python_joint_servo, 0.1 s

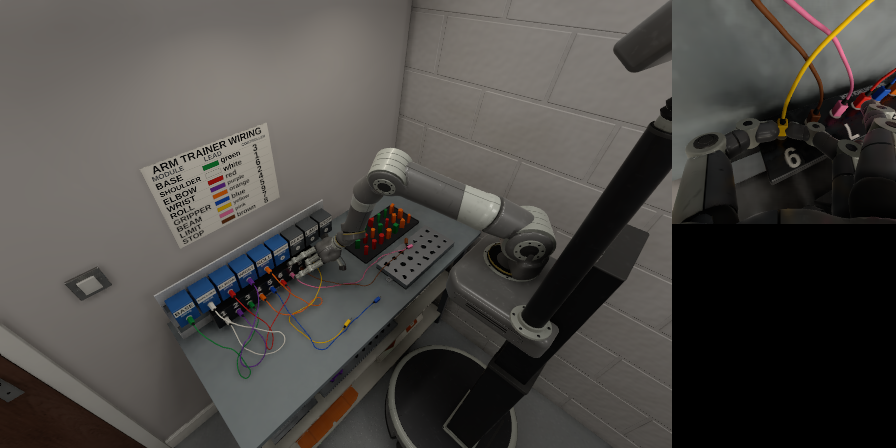R joints -32 66 -19 101 -35 -39 2, 680 250 56, 48 39 -79, -4 90 43, 6, tips 0 -18 156, 30 106 171, 0 12 160, -30 111 168. Torso joints 964. Base. Camera -53 759 1084, 56 -49 -67, -68 -74 -2
arm.servo_j([-0.563, 1.143, -0.332, 1.762, -0.603, -0.680, 0.039])
arm.gripper.move(0.006)
arm.move_thumb(0.000, -0.018, 0.156)
arm.move_index(0.030, 0.106, 0.171)
arm.move_middle(0.000, 0.012, 0.160)
arm.move_ring(-0.030, 0.111, 0.168)
torso.move(0.964)
base.move(0.000, 0.000, 0.000)

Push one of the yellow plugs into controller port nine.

arm.servo_j([-0.557, 1.154, -0.335, 1.727, -0.639, -0.663, 0.068])
arm.gripper.move(0.000)
arm.move_thumb(0.000, 0.000, 0.147)
arm.move_index(0.030, 0.098, 0.175)
arm.move_middle(0.000, -0.018, 0.139)
arm.move_ring(-0.030, 0.103, 0.173)
